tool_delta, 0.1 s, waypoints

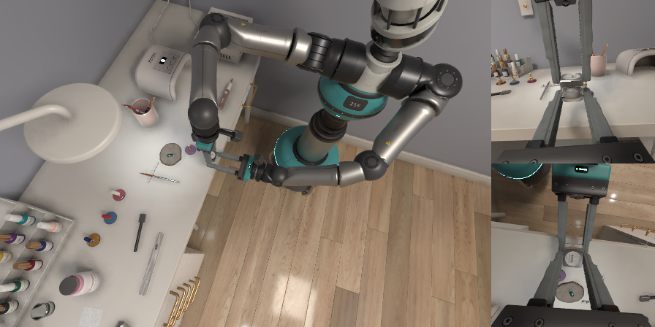R -76 695 298, -1 100 -1, -26 -1 -97, 33. L -75 732 297, -97 1 25, 25 0 97, 33. Camera 785, 5 93 36, 100 -5 0

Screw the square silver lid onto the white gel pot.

R500500508500500500491 L500500500500500500467
